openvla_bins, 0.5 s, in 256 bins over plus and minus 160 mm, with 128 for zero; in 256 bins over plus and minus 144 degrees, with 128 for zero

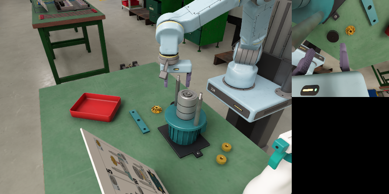R 80 -49 719, 3 81 58, -100 0 4, 66. Camera 1364, -2 -81 -58

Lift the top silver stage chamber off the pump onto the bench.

135 135 40 128 113 117 233
